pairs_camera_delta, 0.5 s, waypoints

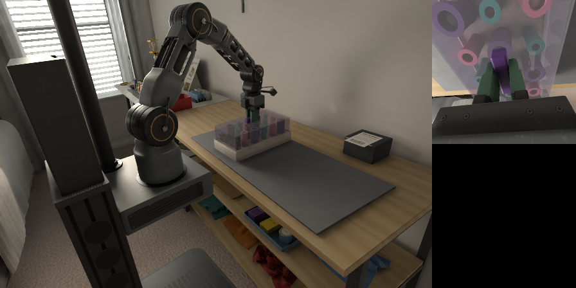R 155 -110 1074, 8 88 46, 53 35 -77, 18. Base. Camera 510, -8 -90 -43

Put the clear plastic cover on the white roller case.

position x=+1 y=+5 z=+6 rotation rx=-1.7 ry=+0.1 rz=-0.2 grip=-8
